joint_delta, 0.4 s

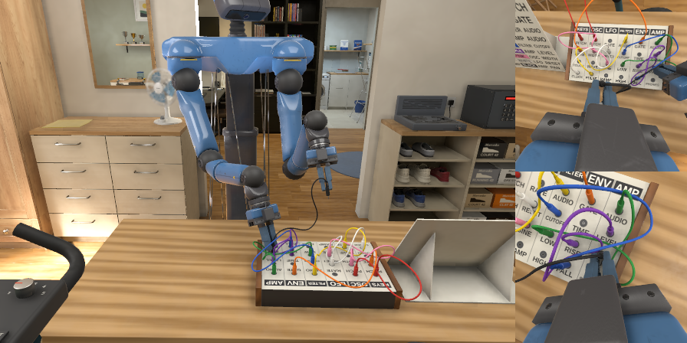R joints -33 30 74 -1 -72 3, 624 129 886, 46 26 -85, 50 -87 0, 10. L joints 10 16 129 -2 -112 -19, 541 306 1051, 55 13 -83, -7 -98 -20, 10. Torso joints 667. Base. Camera 1525 82 1469, -94 0 -35, 0 100 1

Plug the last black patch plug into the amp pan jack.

R501504459502517499490 L501505491501502500490 T499 B500500500
